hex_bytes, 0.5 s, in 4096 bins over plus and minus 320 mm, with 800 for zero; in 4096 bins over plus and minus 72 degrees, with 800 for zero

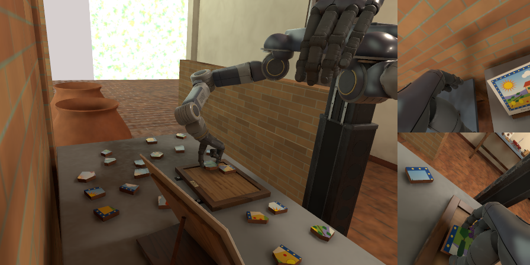R 70 439 949, 0 100 0, 90 0 44, 32, tips 15 13 124, 16 75 125, 6 45 63, -10 42 56, -22 41 51. L 182 32 406, 0 100 0, 68 0 73, 96, tips 15 12 123, 21 -106 124, 4 -106 125, -13 -107 122, -28 -104 102. Base. Camera 475, 2 32 95, 100 -6 0

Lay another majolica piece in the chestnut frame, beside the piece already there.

812826827800800800D25800800800800800800800800800800800800800800800800800800800800800000800800800800800800800800800800800800800800800800800800
